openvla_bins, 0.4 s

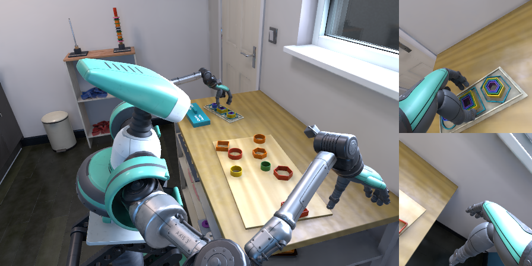R 383 168 679, 5 87 50, 97 -16 19, 96, tips 15 -12 123, 21 106 124, 4 106 125, -13 107 122, -28 104 102. L 139 -168 1547, 8 88 48, -84 31 -44, 52, tips 15 -13 124, 24 -80 125, 7 -80 125, -10 -40 66, -22 -39 59. Base. Camera 696, -5 -87 -50

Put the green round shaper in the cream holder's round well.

128 128 128 128 128 128 255 128 128 128 128 128 128 128 128 128 128 128 128 128 128 128 144 158 66 129 130 131 128 128 127 128 128 129 128 128 129 128 128 128 129 129 128 128 128 128 128
